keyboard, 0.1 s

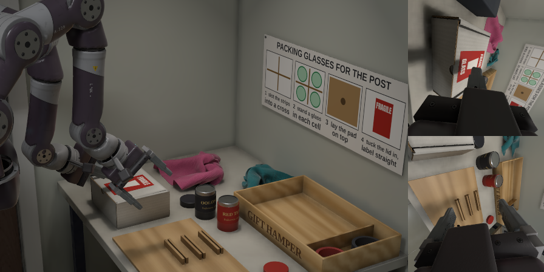R -119 675 1413, 57 75 34, 66 -66 36, 94. L -242 721 1583, 66 52 54, 45 -85 27, 0. Base. Camera 838, 0 36 93, 100 -1 0

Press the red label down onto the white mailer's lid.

L> d20 f3 w11 k2 e1 j1
